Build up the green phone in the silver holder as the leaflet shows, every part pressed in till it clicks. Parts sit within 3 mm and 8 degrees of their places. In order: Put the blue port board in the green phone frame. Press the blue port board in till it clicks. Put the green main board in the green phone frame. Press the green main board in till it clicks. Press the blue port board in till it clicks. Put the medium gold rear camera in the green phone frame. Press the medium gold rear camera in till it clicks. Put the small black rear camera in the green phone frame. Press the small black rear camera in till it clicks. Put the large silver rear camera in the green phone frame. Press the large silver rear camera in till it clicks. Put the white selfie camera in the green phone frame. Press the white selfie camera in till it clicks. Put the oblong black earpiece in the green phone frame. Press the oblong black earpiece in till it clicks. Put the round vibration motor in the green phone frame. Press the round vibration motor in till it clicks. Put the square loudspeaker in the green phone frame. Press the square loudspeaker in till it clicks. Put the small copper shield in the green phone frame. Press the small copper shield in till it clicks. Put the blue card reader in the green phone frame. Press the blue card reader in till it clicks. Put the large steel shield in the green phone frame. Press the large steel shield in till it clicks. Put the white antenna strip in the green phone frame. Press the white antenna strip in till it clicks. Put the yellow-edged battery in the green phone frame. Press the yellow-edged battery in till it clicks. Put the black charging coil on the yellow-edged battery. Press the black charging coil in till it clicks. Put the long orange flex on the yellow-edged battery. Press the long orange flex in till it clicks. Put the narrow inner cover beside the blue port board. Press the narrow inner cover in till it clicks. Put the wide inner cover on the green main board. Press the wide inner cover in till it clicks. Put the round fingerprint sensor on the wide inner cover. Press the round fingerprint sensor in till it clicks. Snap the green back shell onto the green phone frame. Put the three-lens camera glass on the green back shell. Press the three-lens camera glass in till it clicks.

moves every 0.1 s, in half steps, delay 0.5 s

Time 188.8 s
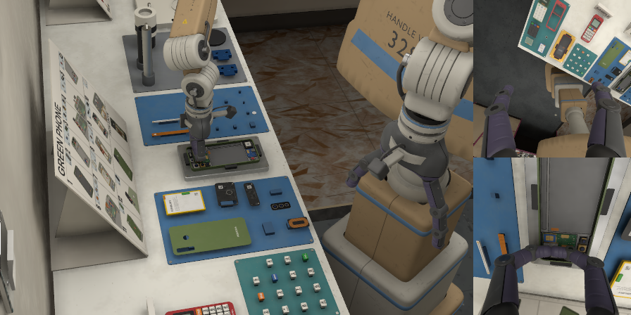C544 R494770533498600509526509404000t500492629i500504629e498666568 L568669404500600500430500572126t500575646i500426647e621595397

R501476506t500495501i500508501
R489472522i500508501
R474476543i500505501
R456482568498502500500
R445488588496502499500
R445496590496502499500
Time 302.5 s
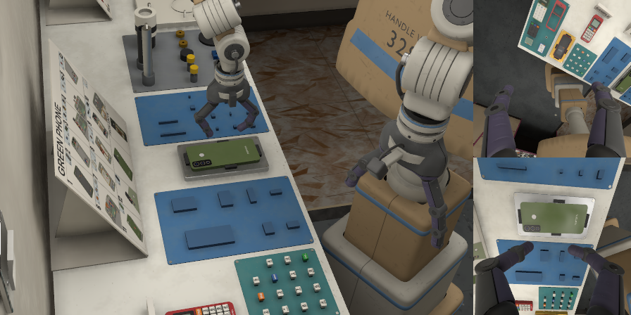C544 R510746525501600500597499526050t500465637i500531633e494651569 L568669404500600500430500572126t500575646i500426647e621595397

R489522495t500508500i500496500
R495512497t500503500i500499500
Rt500502499i500495498
Rt500503500i500499500
Rt500505500
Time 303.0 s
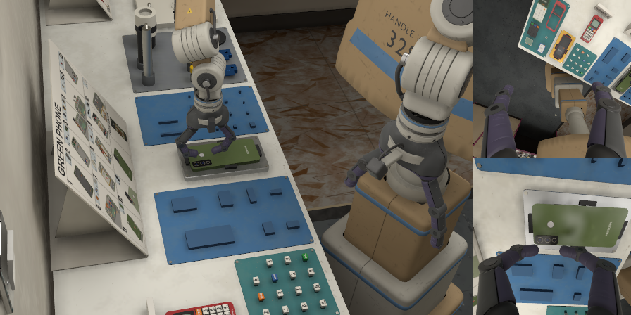C544 R500762523501600500596499527029t500473630i500518631e493656564 L567669404500600500430500572126t500575646i500426647e621595397

Rt500505501
Rt500501500i500498500
Rt500503498i500493497
Rt500504500i500495500
Ri500496501
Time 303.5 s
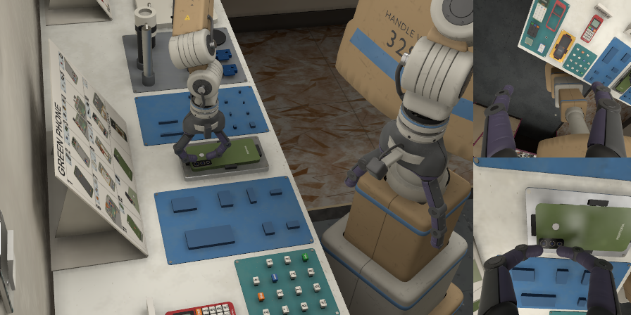C544 R499765522500600500596500527018t500479630i500514630e493658563 L568669404500600500430500572126t500575646i500426647e621595397

Rt500504501i500497502
Rt500504500i500496500
Rt500504500i500495500
Rt500504500
Rt500504500
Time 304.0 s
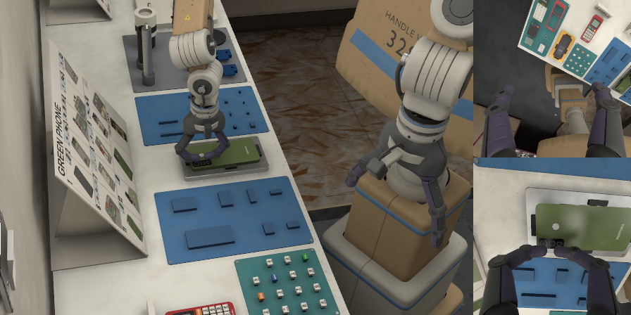C544 R499765522500600500596500527008t500485629i500510629e493658563 L568669404500600500430500572126t500575646i500426647e621595397

Rt500504500
Rt500500499i500498499
Rt500501498i500495497
Rt500502498
Ri500496498
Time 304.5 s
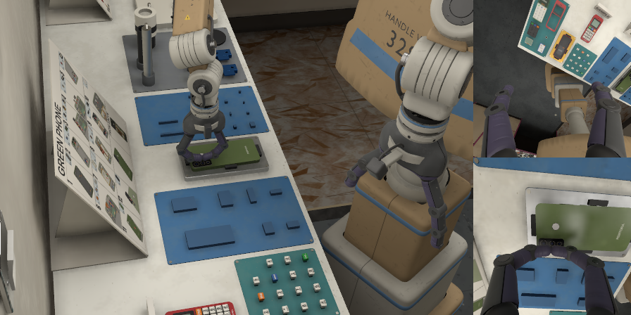C544 R499765522500600500596500527000t500491630i500505631e493658563 L568669404500600500430500572126t500575646i500426647e621595397

Rt500502499
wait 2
R502506500
R502516500
R502516500i500497498
R502510500
R502508500t500501499
R502508500t500502499i500496498
R504512501t500503499i500494498
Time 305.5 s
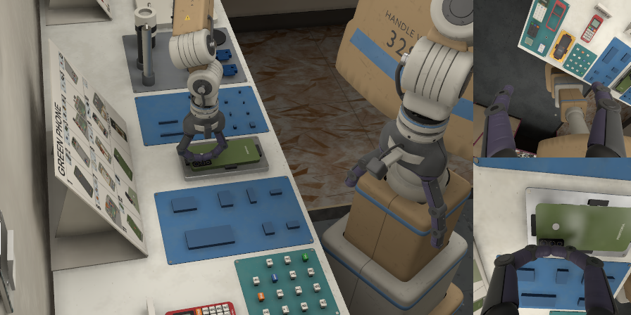C544 R499765522500600500596500527000t500492630i500504631e493659563 L568669404500600500430500572126t500575646i500426647e621595397

R503514503
R503516503i500495499
R503518503
hold
hold
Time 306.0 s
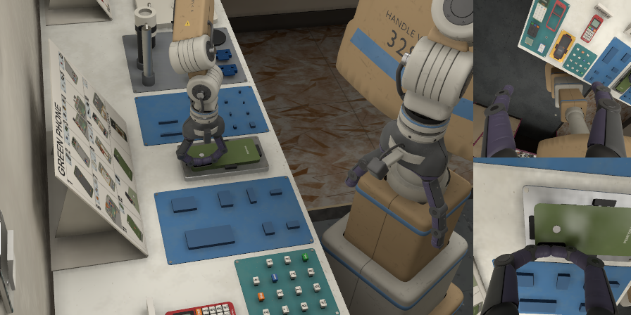C544 R499768522500600500596500527000t500492629i500504629e494660562 L568669404500600500430500572126t500575646i500426647e621595397

R503506503
R503498503
R503486503
R505474503
R514458503t500496505i500504505
R525446506t500479513i500523513
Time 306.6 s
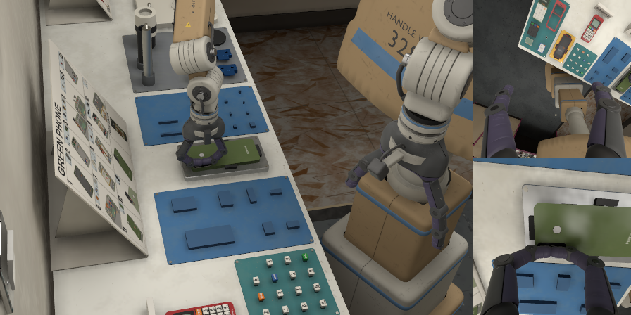C544 R499769522500600500596500527000t500492627i500504627e494661562 L568669404500600500430500572126t500575646i500426647e621595397

R537432508t500469514i500534513
R546422512t500472509i500534510
R544424512
R543434512
R533452507
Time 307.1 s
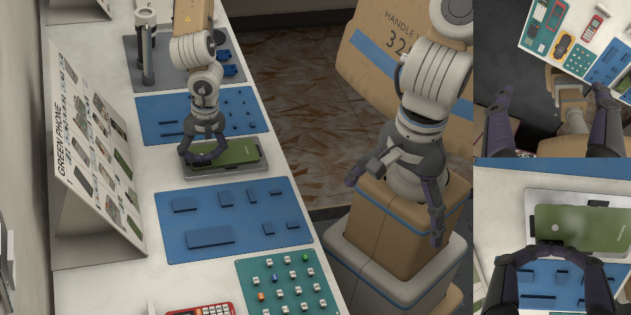C544 R499764523500600500596500527000t500491631i500505631e493658564 L567669405500600500430500572126t500575646i500426647e621595397

R526464504t500498500
R518478504
R510488502
R506494501
hold
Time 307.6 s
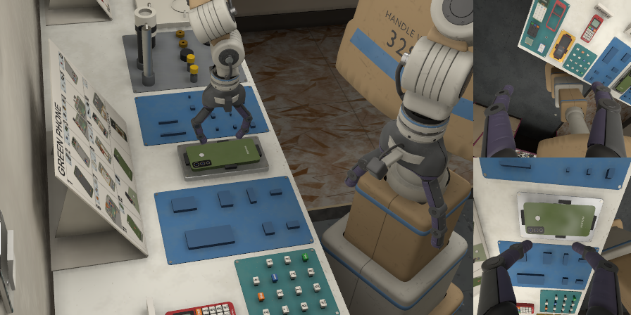C544 R510747525500600499596500527067t500459645i500542645e494651570 L568669404500600500430500572126t500575646i500426647e621595397

hold
hold
hold
hold
hold
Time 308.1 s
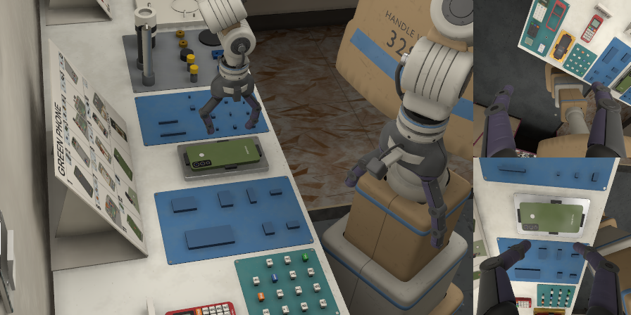C544 R513742526500600500596500526070t500457645i500543645e494650570 L568669404500600500430500572126t500575646i500426647e621595397

hold
hold
hold
hold
hold
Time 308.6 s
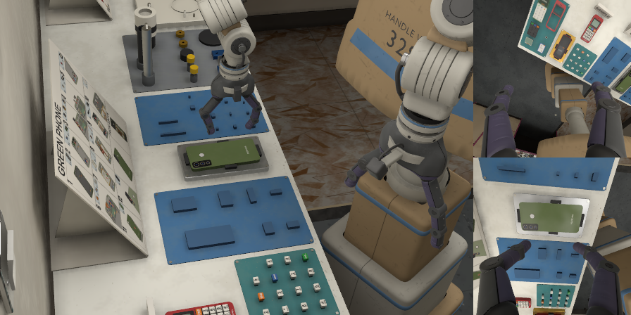C544 R513742526500600500596500527070t500457645i500543645e494650570 L568669404500600500430500572126t500575646i500426647e621595397

hold
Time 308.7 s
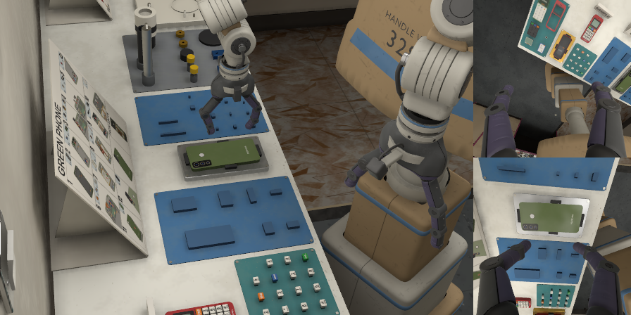C544 R513742526500600500596500527070t500457645i500543645e494650570 L568669404500600500430500572126t500575646i500426647e621595397

hold
hold
hold
hold
hold
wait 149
done
